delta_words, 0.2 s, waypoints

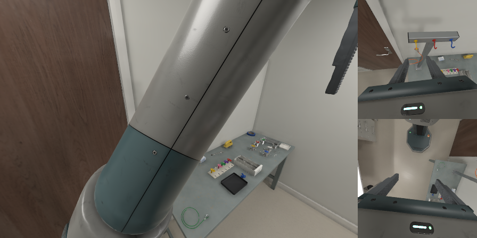R 300 21 151, 0 100 0, -56 0 83, 128. L -24 193 624, -24 77 60, 81 -18 56, 59. Camera 1646, 0 35 93, 100 0 0

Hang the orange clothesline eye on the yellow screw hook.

R right 1 up 1 near 3 tipaway 0 L right 3 up 8 near 8 tipaway 0 open 5
